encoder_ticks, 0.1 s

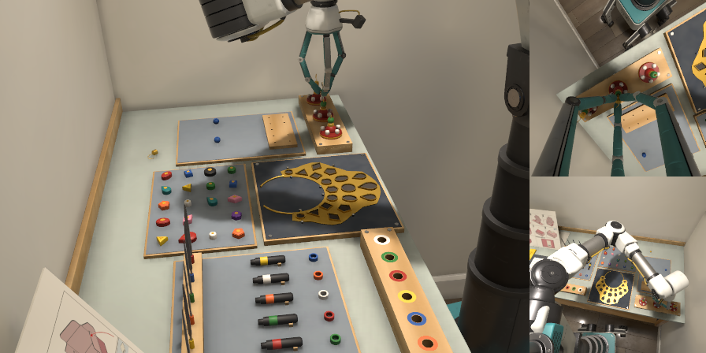R joints -51 58 -113 122 112 91 11, -429 -261 93, 0 0 -100, 35 -94 0, 7, tips 0 -8 198, 9 5 199, -9 5 199. Torso joints 435. Base. Camera 787 -716 658, -83 21 -53, 27 96 -4
1470,2710,759,3432,3321,3086,2168,7,0,-8,198,9,5,199,-9,5,199,435,0,0,2048

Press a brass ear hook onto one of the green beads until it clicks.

1476,2708,765,3429,3331,3078,2167,0,0,1,195,-5,-3,193,7,-3,192,435,0,0,2048
